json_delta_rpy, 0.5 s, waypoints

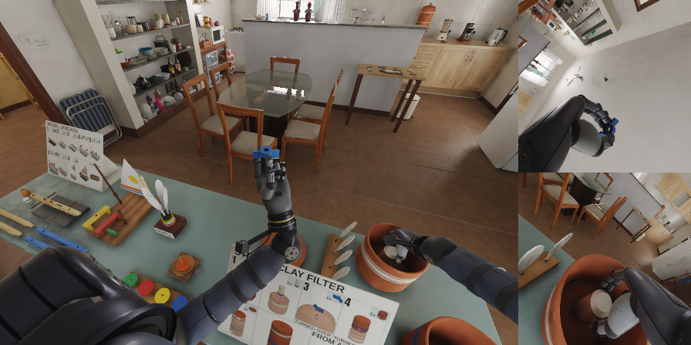R 663 -161 130, 0 -1 -100, 97 25 0, 63, tips 15 7 124, 24 86 126, 6 86 126, -10 41 64, -21 39 59. L 429 209 540, 0 0 100, -64 -77 0, 17, tips 17 -31 124, 24 -64 126, 7 -63 125, -10 -43 56, -22 -42 51. Base. Head 31 41. Camera 123 43 800, 64 39 -66, 52 -86 0

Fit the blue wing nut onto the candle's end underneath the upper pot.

{"right": {"position": {"x": 0.8, "y": -4.9, "z": 77.3}, "rotation": {"roll": 1.6, "pitch": 0.8, "yaw": -5.2}, "thumb": {"thumb_x": 0.1, "thumb_y": -0.7, "thumb_z": 0.0}, "index": {"index_x": 0.0, "index_y": -0.2, "index_z": 0.0}, "ring": {"ring_x": 0.0, "ring_y": -0.5, "ring_z": 1.1}, "little": {"little_x": 0.3, "little_y": 0.1, "little_z": 0.4}}, "left": {"position": {"x": -0.3, "y": -0.1, "z": 0.1}, "grip": 0.02, "thumb": {"thumb_x": 0.8, "thumb_y": -6.5, "thumb_z": -1.8}, "index": {"index_x": -1.4, "index_y": 8.8, "index_z": -2.4}, "middle": {"middle_x": -0.1, "middle_y": 1.4, "middle_z": -1.1}, "ring": {"ring_x": -0.2, "ring_y": 0.4, "ring_z": -0.3}, "little": {"little_x": 0.2, "little_y": 0.2, "little_z": 0.3}}, "base": {"forward": 0.1, "left": 0.0, "turn_left": 0.0}}
